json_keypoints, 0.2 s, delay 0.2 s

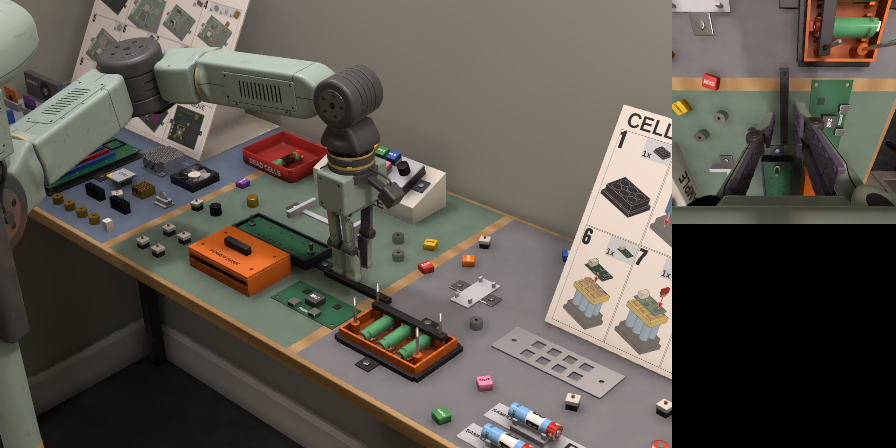R 551 -367 47, 0 0 -100, -94 33 0, 23. Base. Camera -648 -953 856, 78 40 -49, 43 -90 -5
{"arm": {"points": [551.1, -367.2, 167.3, 571.5, -374.6, 47.3, 530.5, -360.3, 47.3]}, "base": [0.0, 0.0, 0.000]}

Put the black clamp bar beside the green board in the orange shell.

{"arm": {"points": [551.1, -367.4, 152.2, 571.6, -374.7, 32.2, 530.6, -360.4, 32.2]}}
